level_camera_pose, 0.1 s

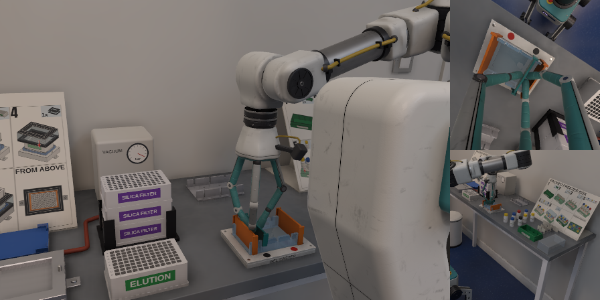R 68 365 663, 0 100 0, -92 0 -39, 7, tips 0 -12 199, 7 5 198, -7 5 198. Camera 413, 1 30 95, 100 -4 0
R517591416500600500408500461007t500500500i500500500m500500500

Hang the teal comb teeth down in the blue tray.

R517589416500600500408500461020t500496500i508504501m493503501
